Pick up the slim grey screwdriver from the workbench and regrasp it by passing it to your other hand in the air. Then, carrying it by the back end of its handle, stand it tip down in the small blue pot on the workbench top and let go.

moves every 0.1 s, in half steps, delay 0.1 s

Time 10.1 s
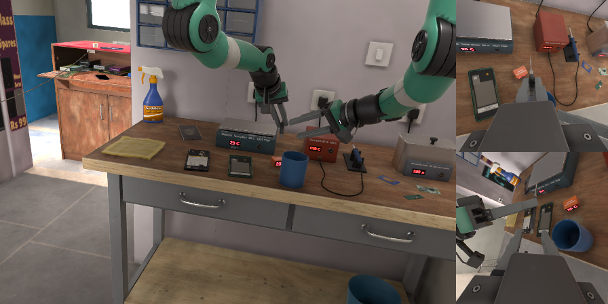C522 R551572480433547558560580505036e586508395 L547575499542577549591466476010e483510425

R497502503
R487512515
R474522525
R466528534
R466526534
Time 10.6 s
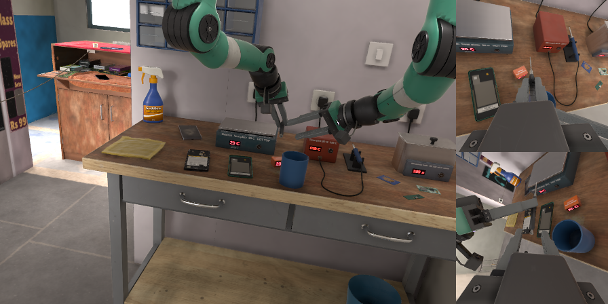C522 R550574481433547558560580505036e587509397 L547575499542577549591466476010e483510425

R472522528
R476518521
R481514515
R485512511499500499500
R490508508
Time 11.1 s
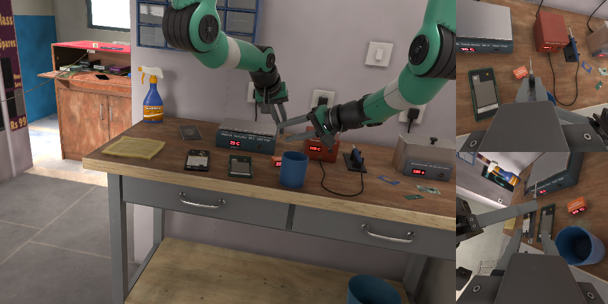C522 R544578486433547558560580505036e590510404 L547575499542577549591466476010e483510425

hold
hold
R500500500500500500464
hold
R500500500
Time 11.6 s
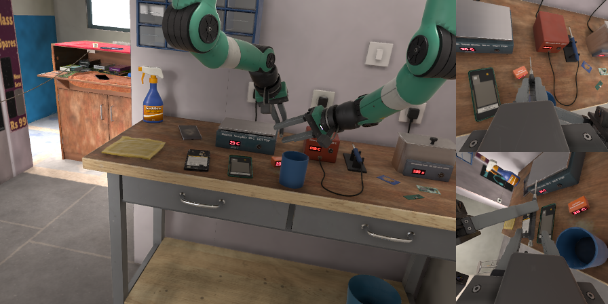C522 R543579487433547557560580504036e590510406 L547575499542577549591466476010e483510425

hold
hold
hold
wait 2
L499500499500500500526
hold
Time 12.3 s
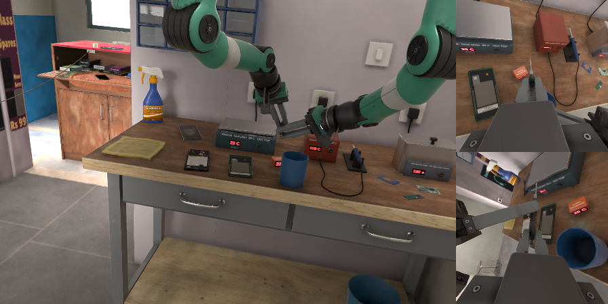C522 R543579487433547557560580505010e590510406 L547575499542577549591466476010e483510425

hold
hold
L500500500
hold
L493488493501500501500
L480468480503502503500
